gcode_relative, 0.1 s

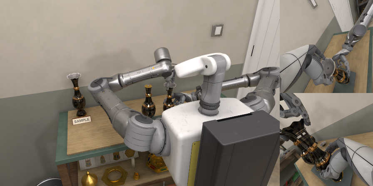R 532 -72 903, -31 87 -38, 94 34 0, 61, tips 12 10 134, 26 86 135, 7 89 135, -11 47 60. L 527 -68 1044, 0 0 -100, -76 64 0, 38, tips 12 -13 134, 17 -86 135, 7 -48 68, -11 -46 60. Base. Camera -467 382 1593, 85 -23 -48, -28 -96 -3

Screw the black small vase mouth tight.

T1 G91 G1 X0.0 Y0.0 Z0.0 A0.0 B0.0 C0.0 S46.6
T2 G91 G1 X0.0 Y0.0 Z0.0 A0.0 B0.0 C0.0 S21.3
